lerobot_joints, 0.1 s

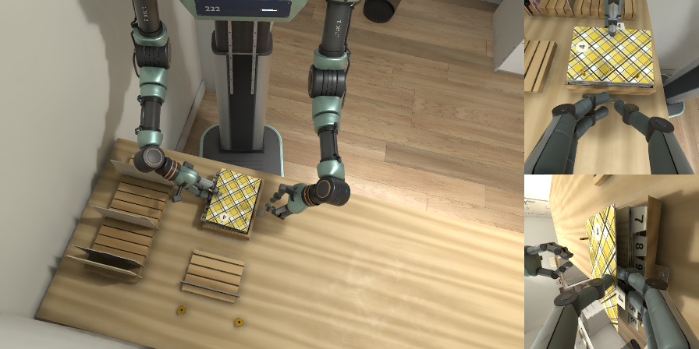R joints -4 4 82 59 -71 88, 426 -82 77, 20 78 -60, -15 -58 -80, 0, tips 0 -6 144, 12 8 147, -12 7 147. L joints 17 -1 69 36 -96 -15, 470 93 101, -16 -60 -79, -96 26 0, 7, tips 0 12 145, 12 -11 147, -12 -12 147. Torso joints 887. Base. Camera 908 -8 1245, -42 5 -90, 2 100 5
{"right_j1.pos": -4.2, "right_j2.pos": 3.8, "right_j3.pos": 81.7, "right_j4.pos": 59.1, "right_j5.pos": -71.4, "right_j6.pos": 87.9, "right_grip.pos": 0, "right_thumb_x.pos": 0.0, "right_thumb_y.pos": -6.2, "right_thumb_z.pos": 144.3, "right_index_x.pos": 11.5, "right_index_y.pos": 7.9, "right_index_z.pos": 146.6, "right_middle_x.pos": -11.5, "right_middle_y.pos": 7.4, "right_middle_z.pos": 147.2, "left_j1.pos": 17.2, "left_j2.pos": -0.7, "left_j3.pos": 68.6, "left_j4.pos": 36.1, "left_j5.pos": -95.9, "left_j6.pos": -14.6, "left_grip.pos": 5, "left_thumb_x.pos": 0.0, "left_thumb_y.pos": 12.2, "left_thumb_z.pos": 145.4, "left_index_x.pos": 11.5, "left_index_y.pos": -11.3, "left_index_z.pos": 146.8, "left_middle_x.pos": -11.5, "left_middle_y.pos": -11.6, "left_middle_z.pos": 146.7, "t1.pos": 886.7, "forward.pos": 0.0, "left.pos": 0.0, "turn_left.pos": 0.0}

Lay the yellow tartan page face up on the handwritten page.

{"right_j1.pos": -4.2, "right_j2.pos": 3.7, "right_j3.pos": 81.8, "right_j4.pos": 58.6, "right_j5.pos": -71.6, "right_j6.pos": 88.1, "right_grip.pos": 0, "right_thumb_x.pos": 0.0, "right_thumb_y.pos": -8.2, "right_thumb_z.pos": 144.3, "right_index_x.pos": 11.5, "right_index_y.pos": 8.9, "right_index_z.pos": 145.6, "right_middle_x.pos": -11.5, "right_middle_y.pos": 8.4, "right_middle_z.pos": 146.2, "left_j1.pos": 17.1, "left_j2.pos": -0.6, "left_j3.pos": 68.8, "left_j4.pos": 36.3, "left_j5.pos": -95.7, "left_j6.pos": -14.1, "left_grip.pos": 5, "left_thumb_x.pos": 0.0, "left_thumb_y.pos": 11.6, "left_thumb_z.pos": 145.6, "left_index_x.pos": 11.5, "left_index_y.pos": -10.7, "left_index_z.pos": 146.7, "left_middle_x.pos": -11.5, "left_middle_y.pos": -11.7, "left_middle_z.pos": 146.6, "t1.pos": 886.7, "forward.pos": 0.0, "left.pos": 0.0, "turn_left.pos": 0.0}
